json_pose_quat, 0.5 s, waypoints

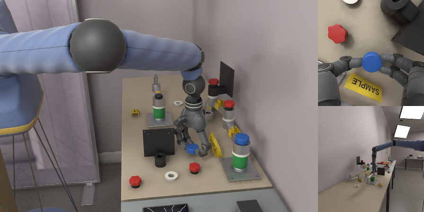R 745 -369 26, 1 1 -100, -41 91 1, 36, tips 0 -29 158, 15 29 159, -15 29 160. Base. Camera 446 -1354 712, 16 88 -44, 98 -19 -3
{"arm": {"position": [0.745, -0.369, 0.026], "rotation": [0.004, -0.209, 0.978, 0.004], "gripper": 0.036, "thumb": [0.000, -0.029, 0.158], "index": [0.015, 0.029, 0.159], "middle": [-0.015, 0.029, 0.160]}, "base": [0.000, 0.000, 0.000]}

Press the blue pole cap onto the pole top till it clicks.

{"arm": {"position": [0.725, -0.274, 0.079], "rotation": [0.001, -0.210, 0.978, 0.005], "gripper": 0.021, "thumb": [0.000, -0.015, 0.152], "index": [0.015, 0.017, 0.155], "middle": [-0.015, 0.016, 0.155]}}
